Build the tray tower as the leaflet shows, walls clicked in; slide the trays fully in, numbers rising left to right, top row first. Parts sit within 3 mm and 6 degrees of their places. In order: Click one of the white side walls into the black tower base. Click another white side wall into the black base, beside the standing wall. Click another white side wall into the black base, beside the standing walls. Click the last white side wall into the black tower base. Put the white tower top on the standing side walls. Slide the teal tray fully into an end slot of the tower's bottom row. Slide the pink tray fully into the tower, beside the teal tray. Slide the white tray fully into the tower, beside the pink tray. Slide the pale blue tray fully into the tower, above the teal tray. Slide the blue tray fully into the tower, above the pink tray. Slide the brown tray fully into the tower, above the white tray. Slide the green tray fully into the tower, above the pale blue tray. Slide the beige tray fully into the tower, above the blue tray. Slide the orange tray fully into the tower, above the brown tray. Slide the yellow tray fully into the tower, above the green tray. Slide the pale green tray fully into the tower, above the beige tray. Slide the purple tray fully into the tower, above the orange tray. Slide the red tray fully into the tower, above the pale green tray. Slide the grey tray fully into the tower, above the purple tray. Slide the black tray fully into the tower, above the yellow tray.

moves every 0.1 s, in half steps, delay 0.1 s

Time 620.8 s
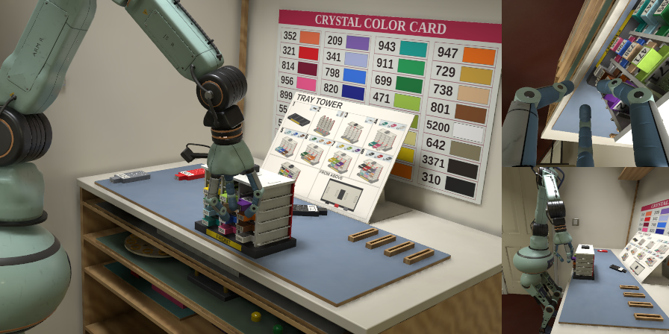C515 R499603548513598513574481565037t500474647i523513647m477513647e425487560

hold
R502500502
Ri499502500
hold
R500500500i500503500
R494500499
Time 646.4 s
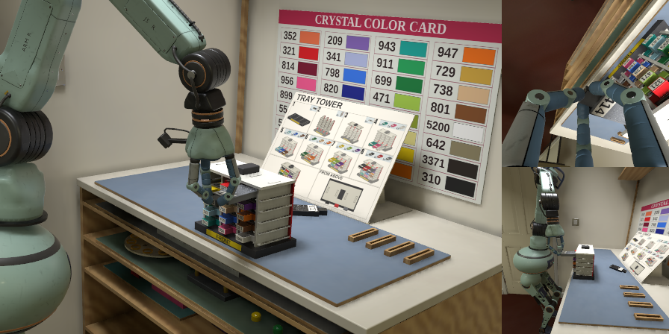C515 R487595541508599508569489572014t500490642i517505645m483506645e415483561

hold
hold
R501498506500504502500
R504498513500506502500
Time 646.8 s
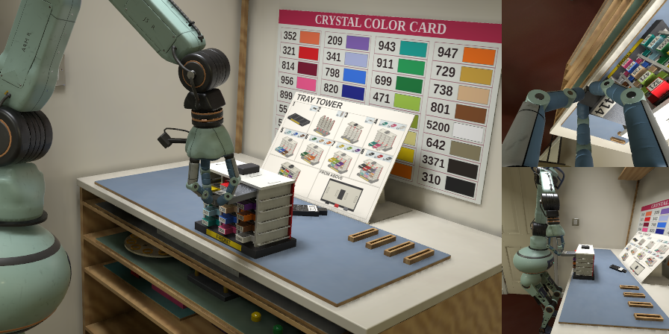C515 R487595541508599508569489571014t500490642i517505645m483506645e415483561

R509500523500508502500
R514500530500510502500
R524500533500508500500
R530502532503504496500m527494484
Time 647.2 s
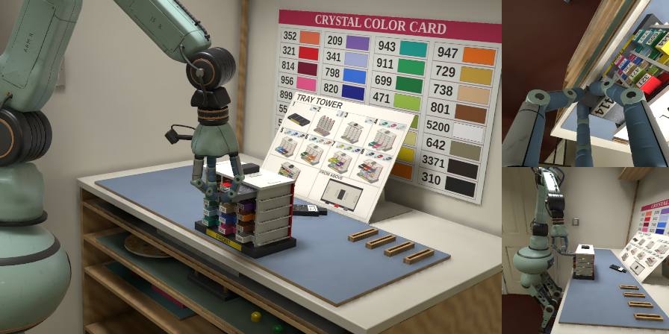C515 R490595547507600507574491566014t500490642i516505645m483506645e415483562

R527504528504500497500
R520502519
R509500509502500498500
Rt500504498i472494483
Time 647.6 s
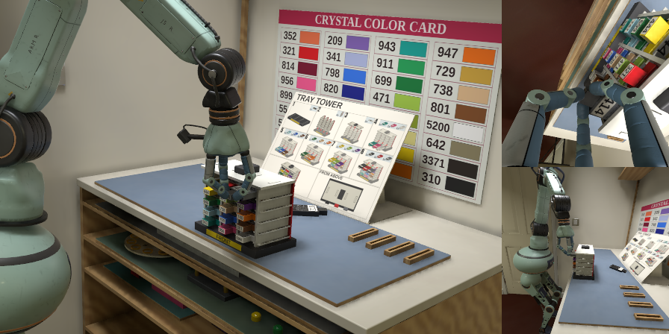C515 R495595552508599508575488566014t500490642i516505645m483506645e419484563

hold
R500500500
Rt500503498i480492488m521495489
R504500503t500501500i492498497m508498497
R505500505t500499500i501501500m499500500
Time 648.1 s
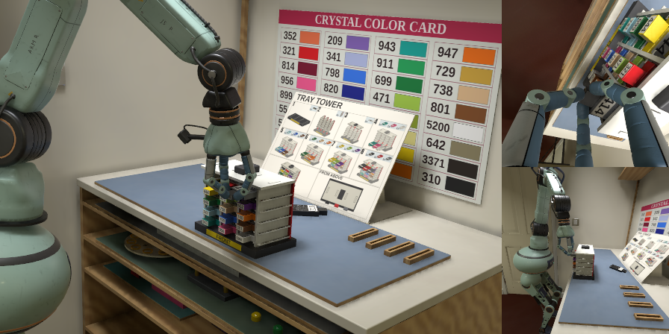C515 R495595552509599509575488565014t500490642i517505645m483505645e419484563

R505500507t500497500i502502500m498502500
R505500505t500495500i504503500m496503500
R505500505t500490503i504505501m496506501
R502500500t500489504i504506501m496506501
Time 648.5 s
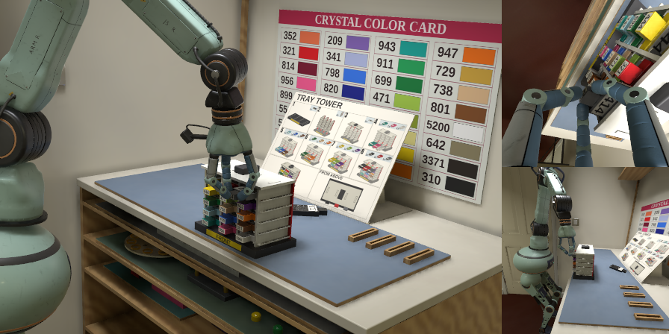C515 R496595553509599509575488565022t500486642i520507645m479508645e419485563

R491504489503500496500t500491504m498504501
R483506478505500495500t500494502
R480504471505500495500i500501500
R481502473503500496500m500501500
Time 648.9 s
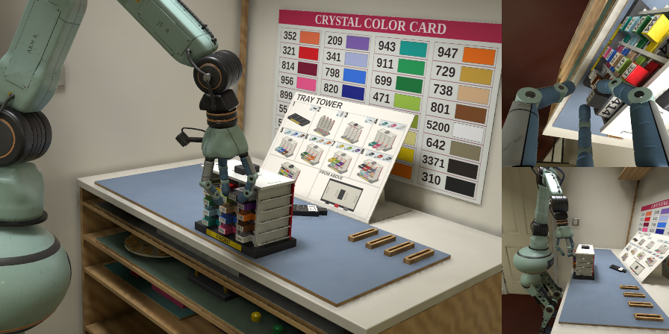C515 R494596550511599511574484565036t500475646i523512646m477512646e418484562

R490500485i500501500
hold
R500500500500500500500
hold
hold
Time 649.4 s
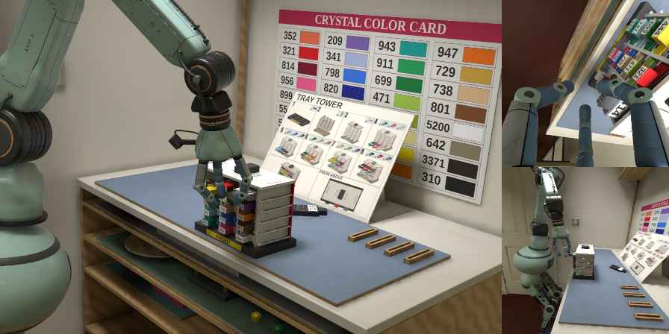C515 R492596547513598512574483565037t500474646i523513646m477513646e417483561

R509500491500500498500
R518502484502500498500
R523502491502500498500
R524500505
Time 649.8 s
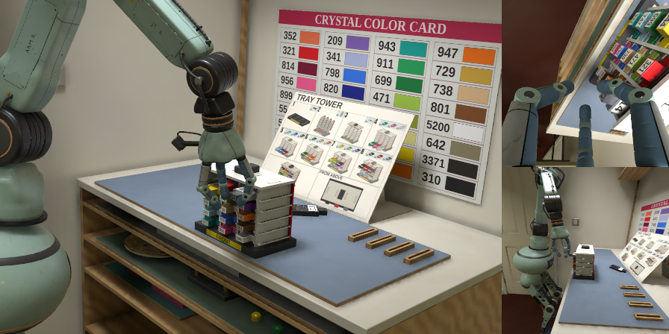C515 R495596545514598513574481565037t500474646i523513646m477513646e418484560

R522500515
R520500519
R516500514
R509500507
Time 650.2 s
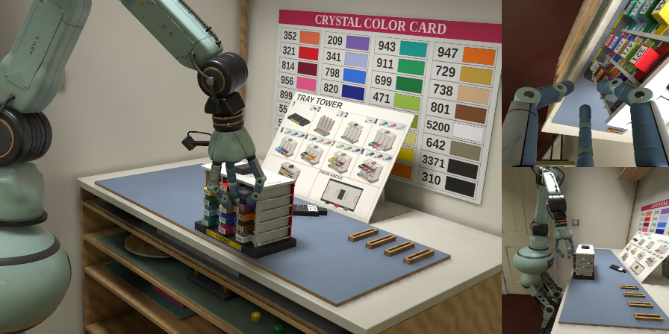C515 R499596548514598513574481565037t500474646i523513646m477513646e421485560

R503500504
R502500502
hold
Ri500502501
R500500500
R494496499500498500500i500503501
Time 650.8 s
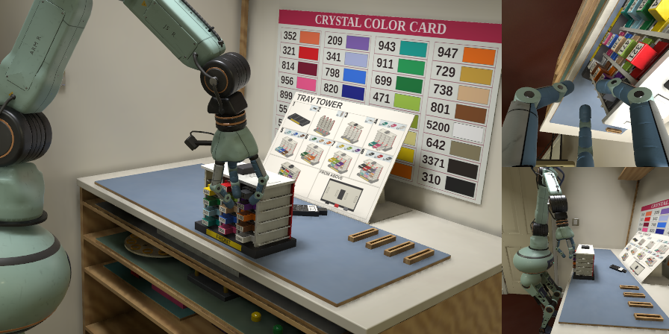C515 R500596549514598513574481565036t500474646i523512646m477513646e422486561

R488492500498494500500
R478478513496486499500i500501500
R470464530494474499500
R464448556492458497500i500499500
